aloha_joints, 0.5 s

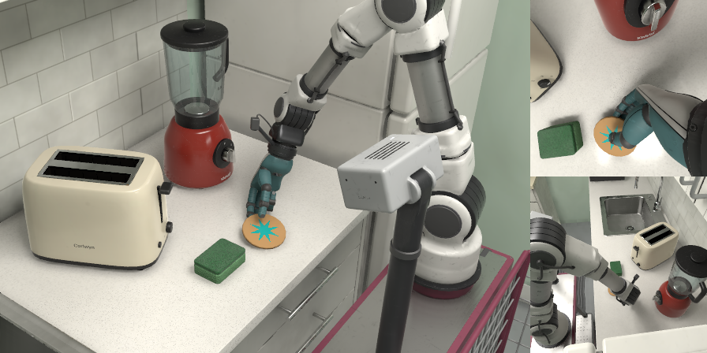R joints -8 14 -7 135 48 39 8, 633 47 945, -39 75 -54, 57 -26 -78, 26, tips 15 26 124, 23 68 126, 6 67 125, -10 40 65. Camera -66 1066 1841, 47 -70 -54, -82 -57 2
[-0.143, 0.238, -0.117, 2.362, 0.837, 0.675, 0.145, 0.27, 0.015, 0.026, 0.124, 0.023, 0.068, 0.126, 0.006, 0.067, 0.125, -0.010, 0.040, 0.065]

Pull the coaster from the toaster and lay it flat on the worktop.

[-0.146, 0.221, -0.126, 2.347, 0.814, 0.605, 0.133, 0.37, 0.015, 0.021, 0.124, 0.023, 0.073, 0.126, 0.006, 0.075, 0.126, -0.010, 0.040, 0.066]
